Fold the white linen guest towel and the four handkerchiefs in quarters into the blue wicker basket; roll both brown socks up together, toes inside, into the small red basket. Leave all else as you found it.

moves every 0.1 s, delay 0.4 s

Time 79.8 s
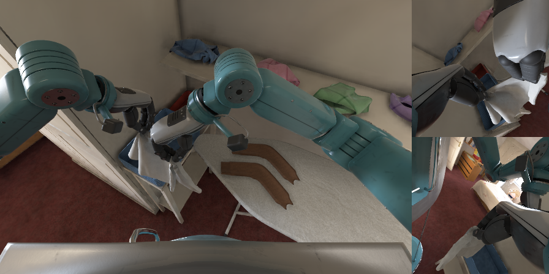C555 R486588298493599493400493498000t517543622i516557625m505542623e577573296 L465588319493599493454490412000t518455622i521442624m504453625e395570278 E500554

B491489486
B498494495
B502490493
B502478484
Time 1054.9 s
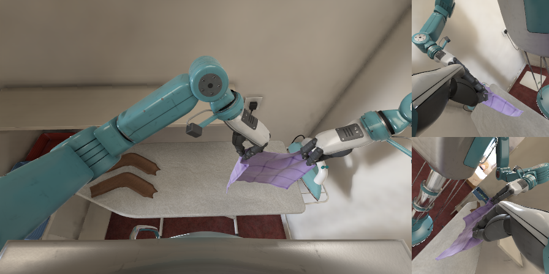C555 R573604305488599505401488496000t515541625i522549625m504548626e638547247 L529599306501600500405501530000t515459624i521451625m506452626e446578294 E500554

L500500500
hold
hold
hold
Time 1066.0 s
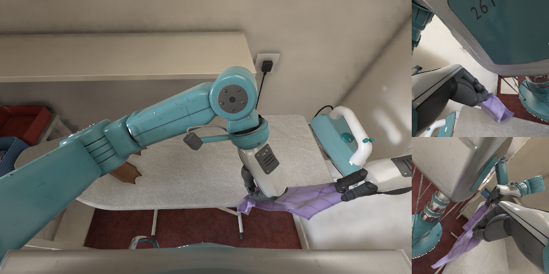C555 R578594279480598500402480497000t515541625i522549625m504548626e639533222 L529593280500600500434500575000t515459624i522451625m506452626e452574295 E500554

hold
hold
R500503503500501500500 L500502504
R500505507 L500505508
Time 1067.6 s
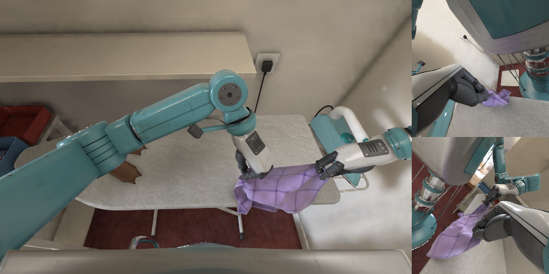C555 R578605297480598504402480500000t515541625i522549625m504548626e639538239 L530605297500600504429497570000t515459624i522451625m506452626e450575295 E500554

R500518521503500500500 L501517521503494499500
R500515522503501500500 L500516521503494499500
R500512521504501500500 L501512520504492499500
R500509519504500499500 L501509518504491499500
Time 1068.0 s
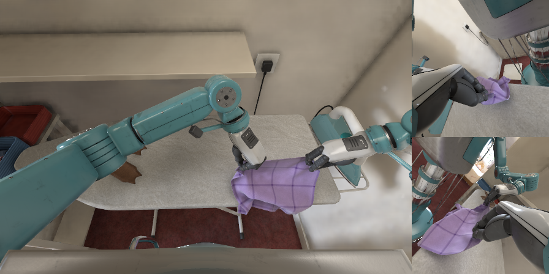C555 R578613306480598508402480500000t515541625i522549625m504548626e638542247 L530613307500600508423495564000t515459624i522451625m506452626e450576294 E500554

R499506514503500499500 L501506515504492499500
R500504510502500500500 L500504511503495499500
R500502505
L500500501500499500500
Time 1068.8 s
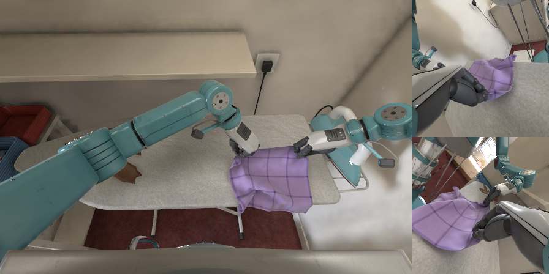C555 R578622320480597515402480498000t515541625i522549625m504548626e634548258 L530622321500599516413493548000t515459624i522451625m506452626e449578293 E500554

R499496499500501500500 L502500498500498500500
R498492498 L503500495501495499500
R498488497499502499500 L505500492501493499500
R497484495497503499500 L506500490502490499500
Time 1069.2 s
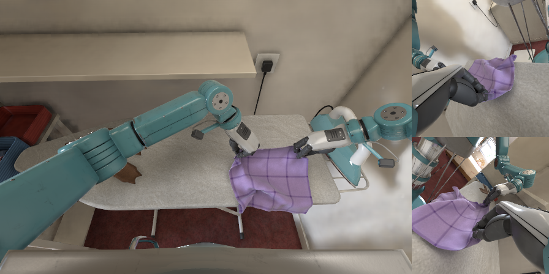C555 R578622320480597515402480498000t515541625i522549625m504548626e634547258 L530622321500599516412493548000t515459624i522451625m506452626e449578293 E500554

R495480494497503500500 L508501488502488498500
R495477493497503500500 L509501486502487498500
R495476493496504499500 L510500485502486498500
R495477493496504499500 L510500485502486498500
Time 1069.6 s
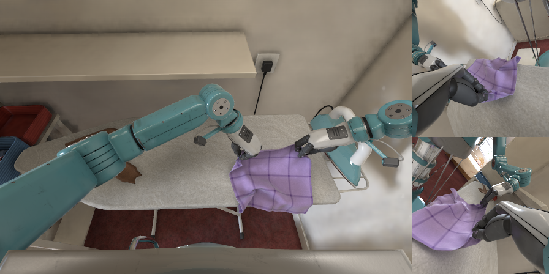C555 R577619319481597515402481500000t515541625i522549625m504548626e635546257 L532622319500599517409493542000t515459624i522451625m506452626e448579292 E500554

R494477493497504499500 L509501486502486498500
R495476493497504499500 L509501486502486497500
R495476493496503500500 L510501485502486497500
R495477493496503500500 L510500486502487498500
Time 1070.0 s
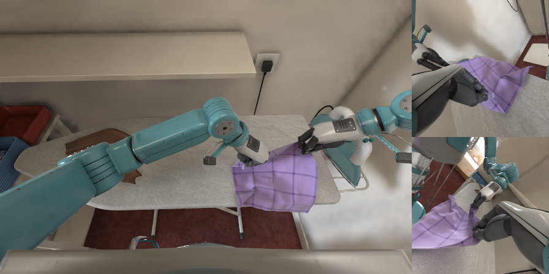C555 R575608316483598511402482507000t515541625i522549625m504548626e636542253 L536622313499598520402495521000t515459624i522451625m506452626e447584289 E500554

R495479494497503499500 L509500488502488498500
R496482495498503499500 L507500489502489498500
R497487496498502500500 L505500491502491499500
R497491498498502500500 L504500494501494500500
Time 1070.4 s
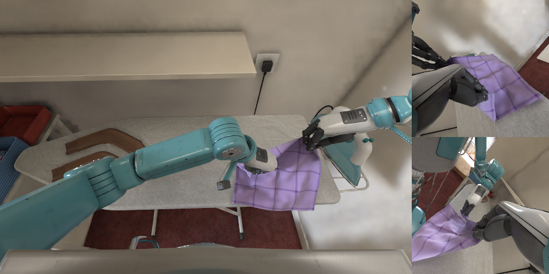C555 R573599313484599507402484513000t515541625i522549625m504548626e638539249 L539622307498598522400498502000t515459624i522451625m506453626e448589284 E500554

R499495499
hold
L500500500
hold
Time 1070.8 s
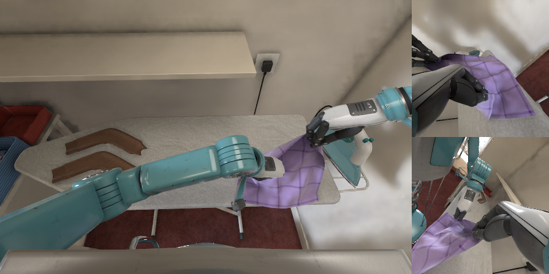C555 R571591311486599504403485518000t515541625i522549625m504548626e638538247 L543622302496597525401500485000t515459624i522451625m506453626e451593279 E500554

hold
hold
R500497500 L500497500
R500492500e500494500 L500492500e500493500
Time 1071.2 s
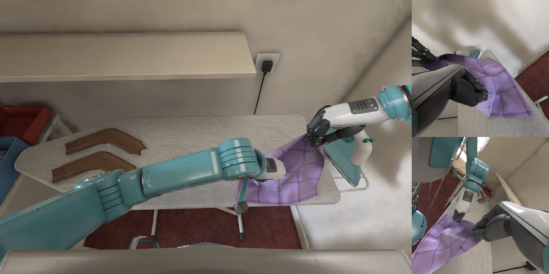C555 R571590310486599503403486519000t515541625i522549625m504548626e638537247 L543622302496597524401500484000t515459624i522451625m506453626e452593279 E500554

R500487500e500489499 L500487500e500486498
R499483500e499485499 L500483500e500482496
R500479499e499484499 L500480500e500480496
R500475500e499482499 L500475500e501478497
R500475500e499481499 L500474500e501478498
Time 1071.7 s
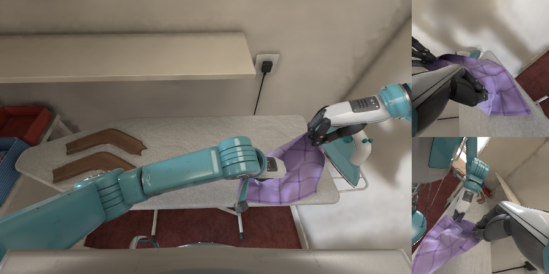C555 R571589311486599503403485519000t515541625i522549625m504548626e638538247 L543621302496597525401500484000t515459624i522451625m506453626e452594279 E500554

R500476500e499482499 L500476499e501479498
R500478500e499483499 L500479500e500479498
R500479500e499482499 L500480500e500479498
R500481500e499482499 L500481500e500480497
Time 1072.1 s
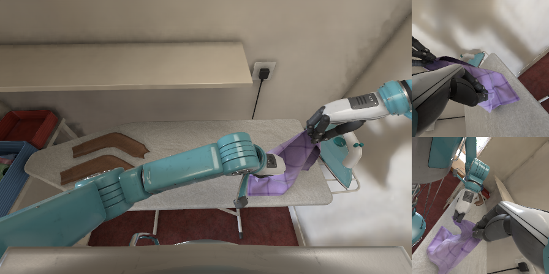C555 R571588312486599503403485519000t515541625i522549625m504548626e638540249 L543621304496597525401500484000t515459624i522451625m506453626e453594280 E500554

R500481500e499482500 L500480500e500480498
R500481500e499482500 L500480500e500480498
R500479501e499482500 L500479500e500479498
R500478500e499481500 L500479500e500479498
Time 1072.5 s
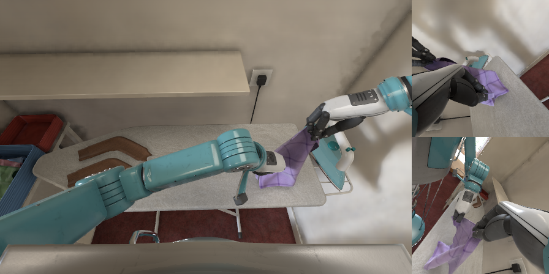C555 R571587314486599503403486519000t515541625i522549625m504548626e638540250 L543620305496597525401500484000t515459624i522451625m506453626e453592280 E500554

R500480500e500481499 L500480500e500479498
R500480500e500482499 L500480500e500479498
R500479500e500481500 L500479500e500479499
R500479500e500482500 L500479500e500480499
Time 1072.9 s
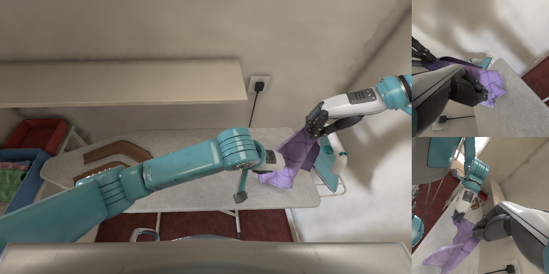C555 R571588315486599503403485519000t515541625i522549625m504548626e637543251 L543620306496597525401500484000t515459624i522451625m506453626e453594280 E500554

R500480500e500483500 L500480500e500480499
R500481500e500483500 L500481500e500480498
R500480500e499482500 L500481500e500480498
R500479500e500482500 L500479500e500480498
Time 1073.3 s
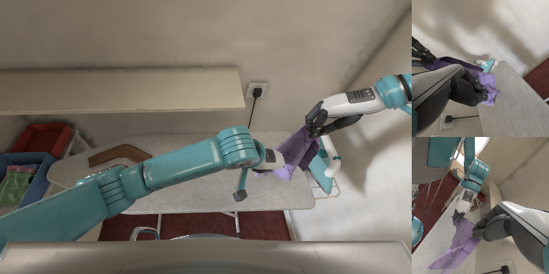C555 R571588316486599503403486519000t515541625i522549625m504548626e637543251 L543620307496597524401500484000t515459624i522451625m506453626e453594281 E500554

R500480500e499483500 L500479500e500480499
R500480500e499484500 L500480500e500480499
R500482500e499484500 L500482500e500481498
R500486500e499484500 L500486500e500482496
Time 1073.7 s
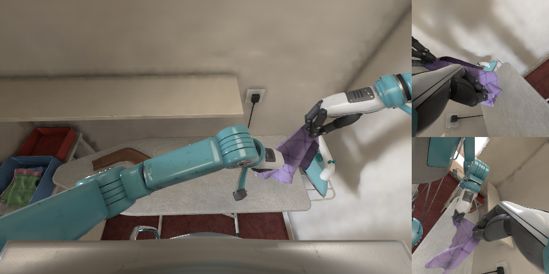C555 R571588316486599503403485519000t515541625i522549625m504548626e637545252 L543621308496597524401500484000t515459624i522451625m506453626e453594281 E500554

R500491500 L500491500e500488497
R500495500 L500496500e500495498
hold
hold
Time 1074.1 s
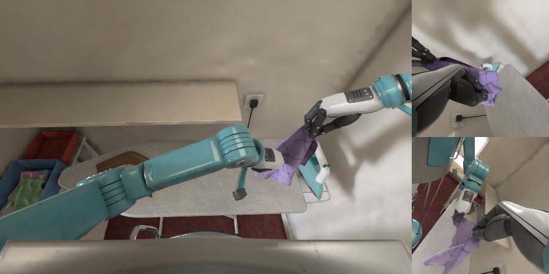C555 R571589316486599503403486519000t515541625i522549625m504548626e637546252 L543621308496597524401500484000t515459624i522451625m506453626e453594280 E500554

hold
hold
hold
hold
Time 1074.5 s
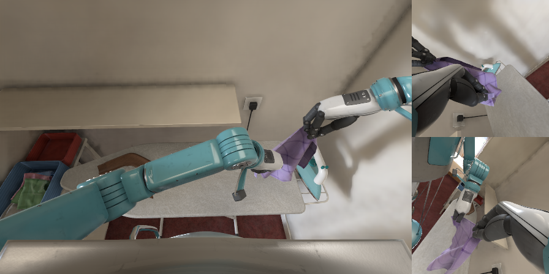C555 R571590317486599503403486519000t515541625i522549625m504548626e636546252 L543623308496597524401500484000t515459624i522451625m506453626e453594279 E500554

hold
hold
hold
hold
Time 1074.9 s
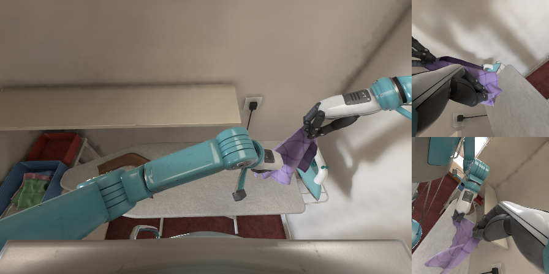C555 R571590317486599503403486519000t515541625i522549625m504548626e637546252 L543623308496597524401500484000t515459624i522451625m506453626e453594279 E500554

hold
hold
hold
hold
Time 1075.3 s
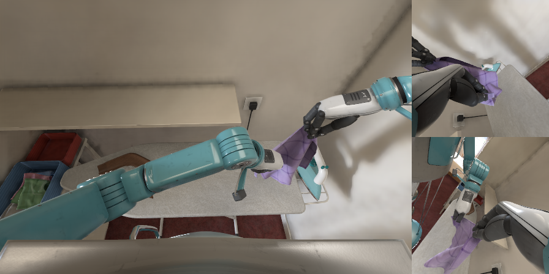C555 R571590317486599503403486519000t515541625i522549625m504548626e637546252 L543623308496597524401500484000t515459624i522451625m506453626e453594279 E500554

hold
hold
hold
hold
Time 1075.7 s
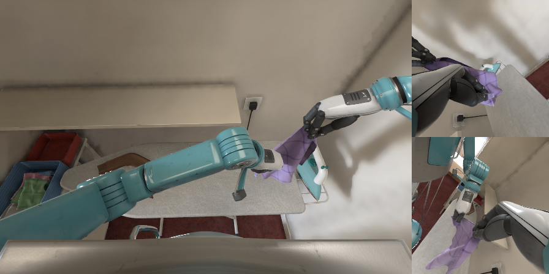C555 R571590317486599503403486519000t515541625i522549625m504548626e637546252 L543623308496597524401500484000t515459624i522451625m506453626e453594279 E500554

hold
hold
hold
hold
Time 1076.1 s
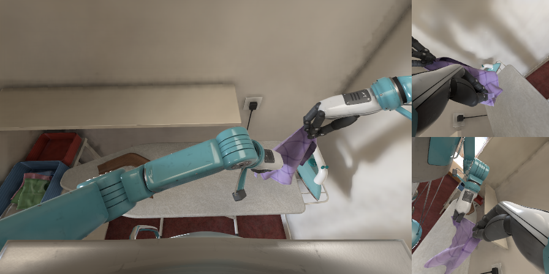C555 R571590317486599503403486519000t515541625i522549625m504548626e637546252 L543623308496597524401500484000t515459624i522451625m506453626e453594279 E500554

hold
hold
hold
hold
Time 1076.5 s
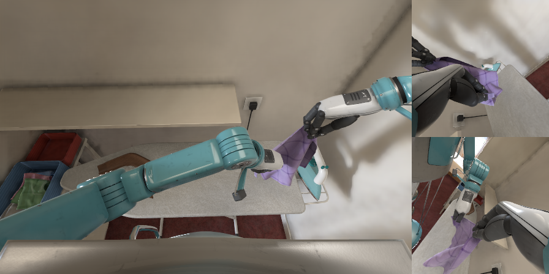C555 R571590317486599503403486519000t515541625i522549625m504548626e637546252 L543623308496597524401500484000t515459624i522451625m506453626e453594279 E500554

hold
hold
hold
hold
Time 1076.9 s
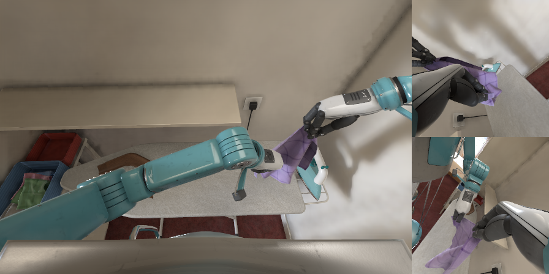C555 R571590317486599503403486519000t515541625i522549625m504548626e637546252 L543623308496597524401500484000t515459624i522451625m506453626e453594279 E500554

hold
hold
hold
hold
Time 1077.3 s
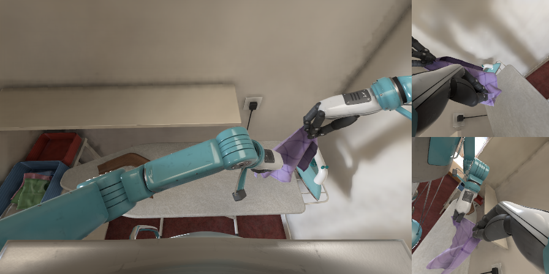C555 R571590317486599503403486519000t515541625i522549625m504548626e637546252 L543623308496597524401500484000t515459624i522451625m506453626e453594279 E500554

hold
hold
hold
hold
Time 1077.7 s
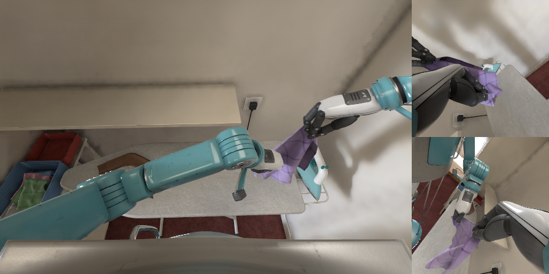C555 R571590317486599503403486519000t515541625i522549625m504548626e637546252 L543623308496597524401500484000t515459624i522451625m506453626e453594279 E500554

hold
hold
hold
hold
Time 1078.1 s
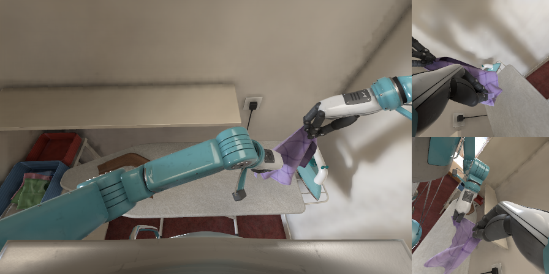C555 R571590317486599503403486519000t515541625i522549625m504548626e637546252 L543623308496597524401500484000t515459624i522451625m506453626e453594279 E500554

hold
hold
hold
hold
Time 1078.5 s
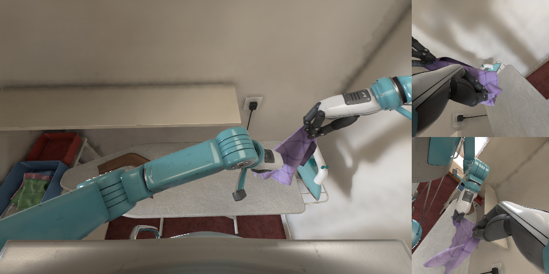C555 R571590317486599503403486519000t515541625i522549625m504548626e637546252 L543623308496597524401500484000t515459624i522451625m506453626e453594279 E500554

hold
hold
hold
hold
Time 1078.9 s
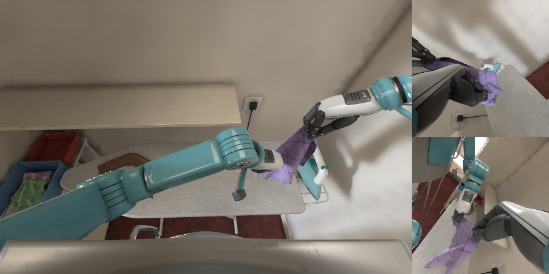C555 R571590317486599503403486519000t515541625i522549625m504548626e637546252 L543623308496597524401500484000t515459624i522451625m506453626e453594279 E500554

hold
hold
hold
hold
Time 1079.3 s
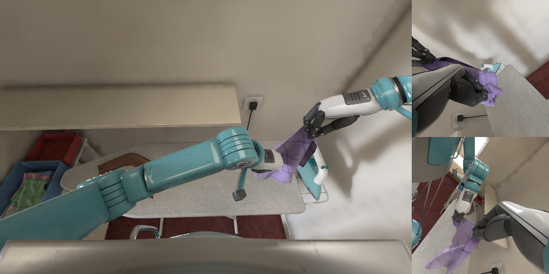C555 R571590317486599503403486519000t515541625i522549625m504548626e637546252 L543623308496597524401500484000t515459624i522451625m506453626e453594279 E500554

hold
hold
hold
hold
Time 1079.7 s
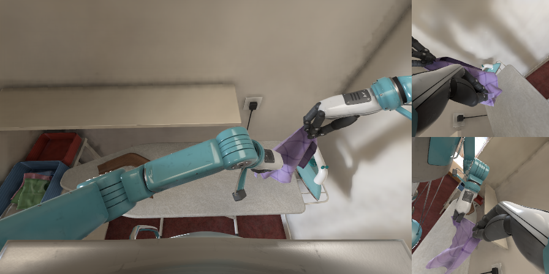C555 R571590317486599503403486519000t515541625i522549625m504548626e637546252 L543623308496597524401500484000t515459624i522451625m506453626e453594279 E500554

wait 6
R502501499500499501500 L498497500499499499500
R503503497 L495494500497498499500
R505505495500499501500 L492490499494496499500
R506506492500498502500 L490486498493496498500
